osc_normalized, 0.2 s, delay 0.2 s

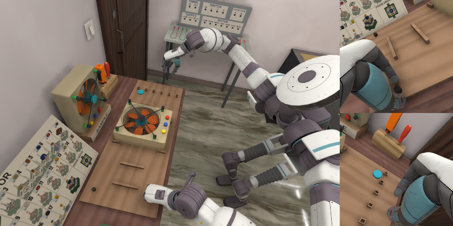R 620 -490 1016, -1 -1 -100, 94 -35 0, 13, tips 22 34 153, 23 82 154, 9 54 93. L 782 200 852, -4 -13 -99, -94 35 0, 14, tips 21 -34 153, 23 -82 155, 8 -55 93. Base. Camera 860 443 1697, -20 -64 -74, -98 17 11

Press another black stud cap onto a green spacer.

[0.000, 0.000, 0.000, 0.000, 0.000, 0.000, 0.77, 0.000, 0.000, 0.000, 0.000, 0.000, 0.000, 0.000, 0.000, 0.000, 0.000, 0.000, 0.000, 0.000, 0.000, 0.000, 0.92, 0.000, -0.025, 0.000, 0.006, 0.019, 0.000, 0.000, 0.000, 0.000, 0.000, 0.000, 0.000]
